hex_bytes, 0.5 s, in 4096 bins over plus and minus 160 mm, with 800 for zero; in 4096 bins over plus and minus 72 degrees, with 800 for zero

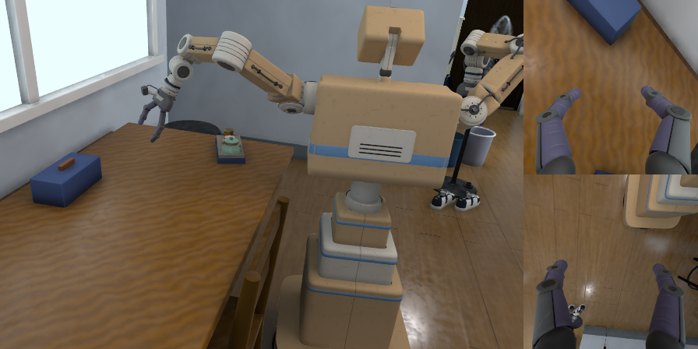R 819 506 1676, -1 100 -10, -100 0 10, 126, tips 0 -74 146, 0 74 147. L -344 534 1421, -47 88 -7, -54 -22 81, 92, tips 0 54 146, 0 -54 147. Base. Camera 698, 3 43 90, 100 -7 0

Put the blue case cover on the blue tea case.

7FD804801800800800000800800800800800800BD77E99BE6FA8AD9DC451800800800800800800800800800
